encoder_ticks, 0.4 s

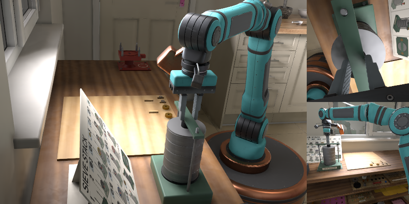R joints -34 17 72 0 91 135, 697 435 240, 0 0 -100, 98 -19 0, 25. Camera 1098 1099 647, -37 -82 -44, -93 37 7
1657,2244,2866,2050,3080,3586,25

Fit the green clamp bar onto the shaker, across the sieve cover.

1657,2243,2871,2049,3074,3586,42
